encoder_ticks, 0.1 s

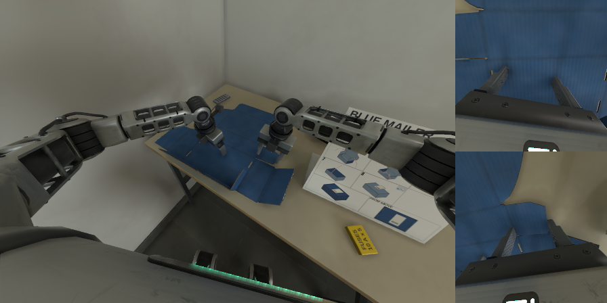R joints 70 21 -87 77 73 -78 77, 489 -68 824, 2 6 -100, -34 -94 -6, 66. L joints 58 36 -74 89 61 -72 16, 503 148 817, 20 -13 -97, -57 -82 0, 90. Torso joints 426. Base. Head 12 52. Camera 112 15 1293, 61 13 -78, 20 -98 0
2840,2282,1053,2927,2880,1161,2930,66,2704,2463,1206,3060,2739,1225,2232,90,426,0,0,2048,2182,2635

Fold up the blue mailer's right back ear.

2854,2271,1067,2927,2890,1152,2931,65,2694,2455,1197,3050,2733,1235,2232,92,425,0,0,2048,2182,2634
